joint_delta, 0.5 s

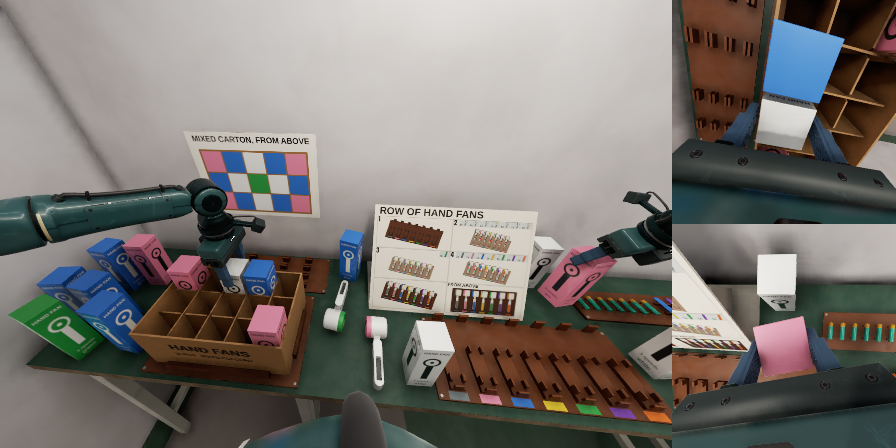R joints 74 68 -70 58 -87 69 -27, 554 -566 193, 40 10 -91, 24 -97 0, 55. L joints 96 55 -106 97 92 -78 -49, 476 292 154, 0 0 -100, -100 1 0, 64. Torso joints 420. Base. Head 5 36. Camera 117 7 577, 80 7 -59, 9 -100 0

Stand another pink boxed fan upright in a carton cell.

R651499502549460649571496 L555541521518531436500499 B500500500
